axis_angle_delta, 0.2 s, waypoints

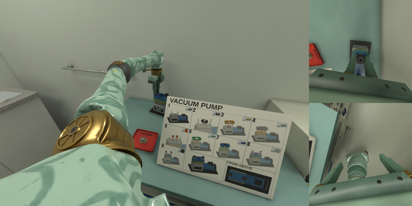R 448 -158 1022, 0 0 -100, 0 -100 0, 110. L 397 712 997, 0 0 -100, 87 49 0, 24. Base. Head 67 33. Camera 116 82 1356, 33 77 -55, 92 -39 0

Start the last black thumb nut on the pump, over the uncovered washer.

right position: 0.0 0.0 0.0
left position: 0.0 0.1 -0.1; rotation: 0.01 0.02 -1.00 29.5; gripper: 1.8
base: 0.0 0.0 0.0
